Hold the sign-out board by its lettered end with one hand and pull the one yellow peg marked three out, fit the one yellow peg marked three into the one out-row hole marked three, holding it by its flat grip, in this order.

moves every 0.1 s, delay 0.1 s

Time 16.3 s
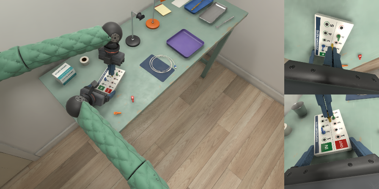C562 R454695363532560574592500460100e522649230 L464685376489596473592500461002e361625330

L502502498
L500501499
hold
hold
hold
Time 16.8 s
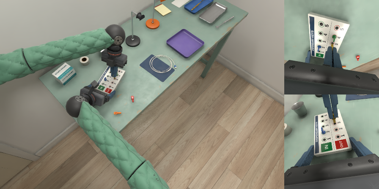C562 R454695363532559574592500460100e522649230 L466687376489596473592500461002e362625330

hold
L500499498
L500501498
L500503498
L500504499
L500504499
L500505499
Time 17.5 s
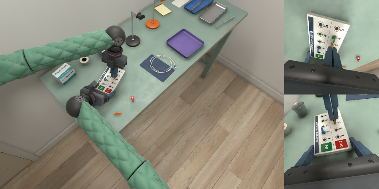C562 R454695363532559574592500460100e522649230 L466689376488596473592500461002e362626330

L500505499
L500506499
L500506498
L500506498
L500507499
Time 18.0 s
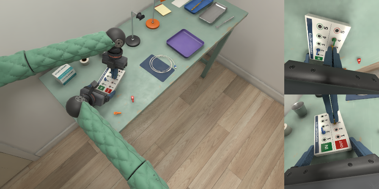C562 R454695363532559574592500460100e522649230 L466691376488596473592500461002e362627330

hold
L500500499
L500499499
hold
hold
R500504499 L500499499501500500520
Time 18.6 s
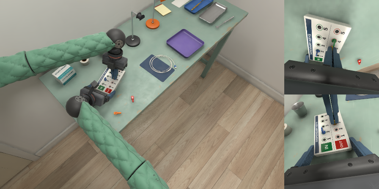C562 R454695363532559574592500460100e522649230 L466692376488595473592500461002e363627329

R501503499499500500510
R501501498
R501500498
L500497498
L500496498
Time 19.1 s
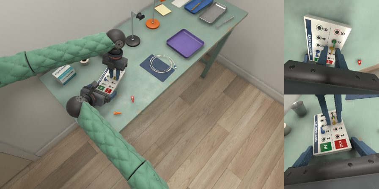C562 R455696363532560574592500460110e522649229 L466692376488596473592500461022e362627329

R499497498 L500490498
R499497498 L500483499
R499492497e494503499 L500473500
R498486495e493505495 L501465501502500499533
R496478491e492507492 L503456504506500498500
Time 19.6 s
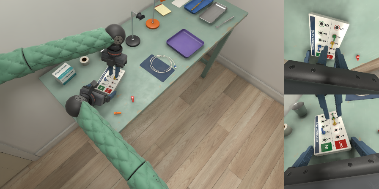C562 R454693362532560573592500460110e521651228 L466682376489596474592500461022e360624331

R495470487e494506492 L504453506509500497500
R494465482e495508491 L504459506509500497500
R492463480e497506493 L503468505508500497500
R492468482501500500500 L502482503
R493475486e493504495
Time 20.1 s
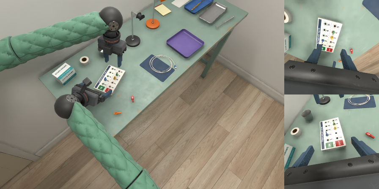C562 R451676354531560574592500461110e520654222 L467664379493599488592502461055e357618334

R497486491e491504496
Re494501500
R500498499
hold
hold
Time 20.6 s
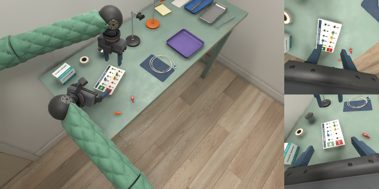C562 R450673352532560574592500460110e519656220 L468664380493599488592501461055e357618334

hold
hold
hold
hold
hold
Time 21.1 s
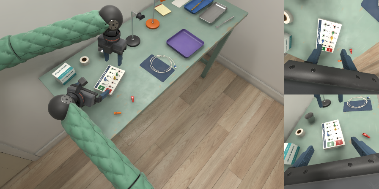C562 R450673352532560574592500460110e519656220 L468664380493599488592501461055e357618334

hold
hold
hold
hold
hold
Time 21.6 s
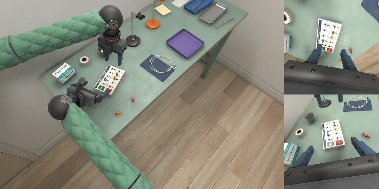C562 R450673352532560574592500460110e519656220 L468664380493599488592501461055e357618334

done
